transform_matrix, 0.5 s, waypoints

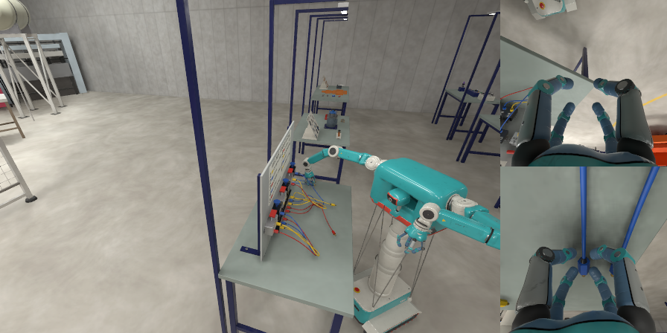R 171 -762 19, -18 15 -97, -98 -9 16, 30, tips 0 -23 122, 21 0 121, 0 21 122, -21 0 122. L 378 267 319, 20 -5 -98, -54 83 -15, 44, tips 0 28 123, 29 0 123, 0 -29 123, -29 0 123. Base. Camera 1361 758 1230, -33 -81 -48, -92 38 -2
right matrix: 0.065 -0.982 -0.178 0.171 -0.984 -0.093 0.153 -0.762 -0.166 0.165 -0.972 0.019; gripper: 0.030; thumb: 0.000 -0.023 0.122; index: 0.021 0.000 0.121; middle: 0.000 0.021 0.122; ring: -0.021 0.000 0.122
left matrix: -0.815 -0.543 0.200 0.378 -0.562 0.826 -0.050 0.267 -0.138 -0.153 -0.978 0.319; gripper: 0.044; thumb: 0.000 0.028 0.123; index: 0.029 0.000 0.123; middle: 0.000 -0.029 0.123; ring: -0.029 0.000 0.123
base: 0.000 0.000 0.000

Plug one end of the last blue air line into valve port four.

right matrix: 0.058 -0.983 -0.173 0.170 -0.985 -0.084 0.149 -0.763 -0.161 0.162 -0.974 0.011; gripper: 0.040; thumb: 0.000 -0.027 0.124; index: 0.026 0.000 0.123; middle: 0.000 0.026 0.123; ring: -0.026 0.000 0.123
left matrix: -0.815 -0.543 0.200 0.378 -0.562 0.826 -0.049 0.267 -0.139 -0.153 -0.978 0.319; gripper: 0.045; thumb: 0.000 0.029 0.123
